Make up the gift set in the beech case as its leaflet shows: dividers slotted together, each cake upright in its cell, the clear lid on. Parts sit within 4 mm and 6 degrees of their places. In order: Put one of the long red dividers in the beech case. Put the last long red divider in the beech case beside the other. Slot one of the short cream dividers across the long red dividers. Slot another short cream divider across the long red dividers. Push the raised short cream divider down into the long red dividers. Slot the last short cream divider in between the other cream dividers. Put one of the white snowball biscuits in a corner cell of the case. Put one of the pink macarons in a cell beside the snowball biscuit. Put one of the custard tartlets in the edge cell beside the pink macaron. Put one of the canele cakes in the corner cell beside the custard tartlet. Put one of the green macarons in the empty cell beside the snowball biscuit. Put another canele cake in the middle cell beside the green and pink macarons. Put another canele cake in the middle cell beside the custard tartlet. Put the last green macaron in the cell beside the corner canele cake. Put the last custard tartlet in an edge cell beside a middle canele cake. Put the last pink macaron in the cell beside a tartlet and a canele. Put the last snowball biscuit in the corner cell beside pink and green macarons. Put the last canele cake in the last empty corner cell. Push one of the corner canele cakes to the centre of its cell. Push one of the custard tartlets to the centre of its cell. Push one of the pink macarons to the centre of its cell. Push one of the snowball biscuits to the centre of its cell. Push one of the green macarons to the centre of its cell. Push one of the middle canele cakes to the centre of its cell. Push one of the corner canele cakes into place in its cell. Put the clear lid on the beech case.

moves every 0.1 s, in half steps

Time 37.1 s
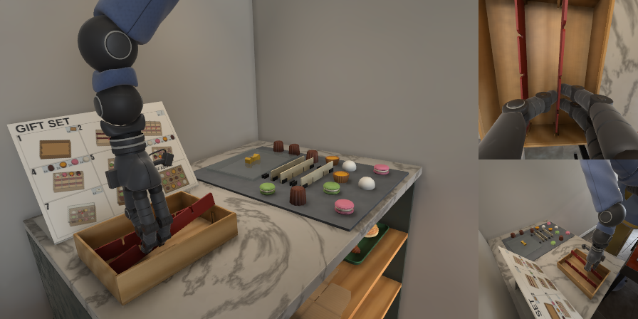C518 R451579377507600495570492429000t500489677i515510679m485511678e511410412

Rt500525486i500481490m500482491
R501496497i500480490m500482491
R500496496t500524487
R499496494i500481491
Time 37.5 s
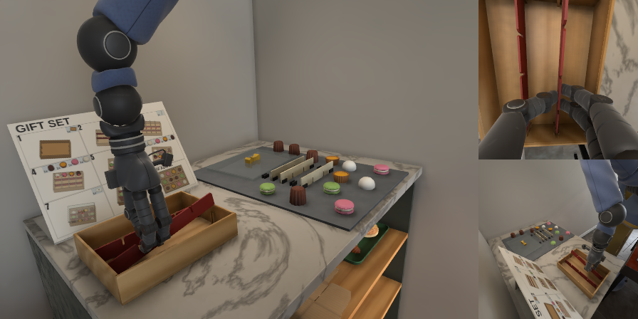C518 R451579377507600495570492429000t500490676i515509678m485510678e511410412

R498496492
R496496493
hold
R501498497498500501500
